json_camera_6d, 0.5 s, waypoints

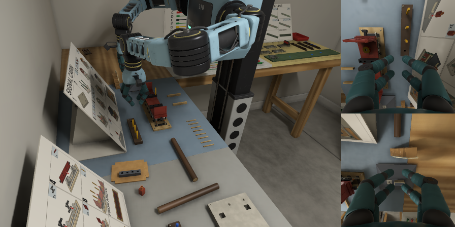R -225 -229 1151, -4 81 58, -37 -55 75, 15, tips 19 -16 131, 19 16 131, -19 15 131, -19 -16 131. L -137 -54 900, -3 82 57, -94 17 -29, 16, tips 19 16 131, 19 -16 131, -19 -16 131, -19 16 131. Base. Camera 588, 4 -82 -58
{"right": {"position": [-0.225, -0.229, 1.151], "rotation": [-0.928, 0.187, -0.324, -0.371, -0.550, 0.748], "gripper": 0.015, "thumb": [0.019, -0.016, 0.131], "index": [0.019, 0.016, 0.131], "middle": [-0.019, 0.015, 0.131], "ring": [-0.019, -0.016, 0.131]}, "left": {"position": [-0.137, -0.054, 0.900], "rotation": [0.335, 0.546, -0.768, -0.942, 0.166, -0.293], "gripper": 0.016, "thumb": [0.019, 0.016, 0.131], "index": [0.019, -0.016, 0.131], "middle": [-0.019, -0.016, 0.131], "ring": [-0.019, 0.016, 0.131]}, "base": [0.000, 0.000, 0.000]}

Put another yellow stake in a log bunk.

{"right": {"position": [-0.225, -0.229, 1.151], "rotation": [-0.928, 0.187, -0.323, -0.371, -0.550, 0.748], "gripper": 0.016, "thumb": [0.019, -0.016, 0.131], "index": [0.019, 0.016, 0.131], "middle": [-0.019, 0.015, 0.131], "ring": [-0.019, -0.016, 0.131]}, "left": {"position": [-0.153, -0.002, 0.896], "rotation": [0.334, 0.552, -0.764, -0.942, 0.162, -0.294], "gripper": 0.016, "thumb": [0.019, 0.015, 0.131], "index": [0.019, -0.016, 0.131], "middle": [-0.019, -0.016, 0.131], "ring": [-0.019, 0.016, 0.131]}, "base": [0.000, 0.000, 0.000]}
